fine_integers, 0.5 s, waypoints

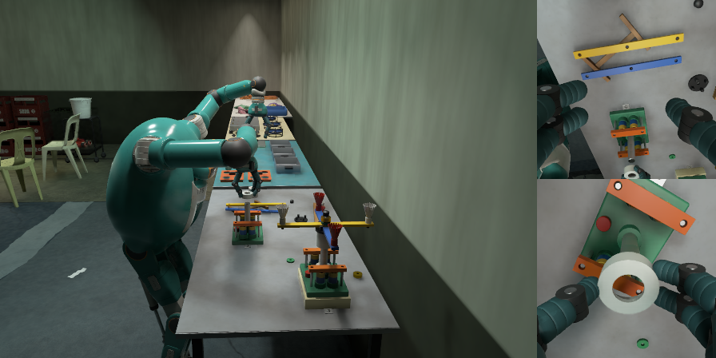R 332 -34 986, 0 -2 -100, 76 65 -1, 37, tips 0 -27 145, 12 27 147, -12 27 146. L 315 349 1140, 1 -19 -98, 100 -5 1, 59, tips 0 39 146, 12 -37 146, -12 -38 146. Base. Camera 605 -1543 1506, -12 95 -29, 99 13 1
33242,-3425,98599,13134,28474,-232,3723,0,-2730,14534,1152,2705,14661,-1151,2699,14634,31493,34914,114003,21656,20664,-1926,5946,0,3906,14553,1151,-3739,14621,-1152,-3761,14624,0,0,0

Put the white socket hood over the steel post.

33336,-3071,91180,13216,28461,-51,2230,0,-1474,14180,1151,1614,14372,-1151,1720,14369,31525,34853,114002,21683,20670,-1910,5956,0,3970,14555,1152,-3740,14604,-1151,-3834,14609,-18,2,4
